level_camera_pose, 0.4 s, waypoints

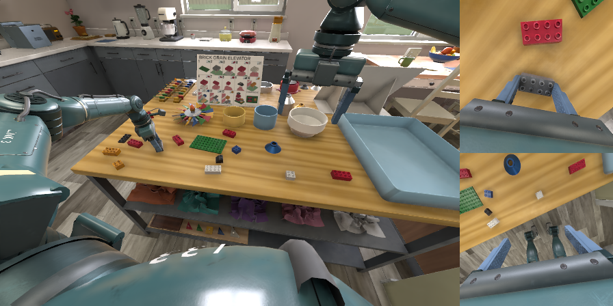R 181 186 331, 0 100 0, 93 0 -37, 110. L -336 479 559, 15 99 6, 37 0 -93, 62. Base. Head 22 44. Camera 1300, 0 69 72, 100 0 0
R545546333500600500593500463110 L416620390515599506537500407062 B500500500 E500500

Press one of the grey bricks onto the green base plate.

L428609392514599509554500416052
